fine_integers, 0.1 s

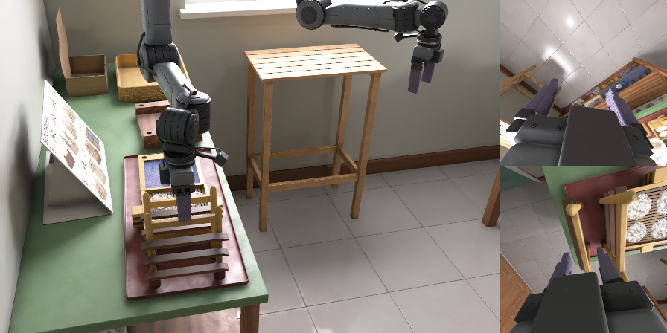R 351 -501 228, 0 0 -100, -76 65 -1, 50. L 545 338 309, 0 0 -100, 0 -100 0, 94. Base. Camera 1046 -1174 947, -51 67 -53, 79 61 2
35070,-50055,22791,-13116,28532,-83,4997,54513,33817,30865,-31415,-2,-3,9400,0,0,0

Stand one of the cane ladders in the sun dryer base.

35065,-50103,22506,-13130,28531,-98,4997,54515,33828,30866,-31415,-7,-5,9400,-4,-5,2
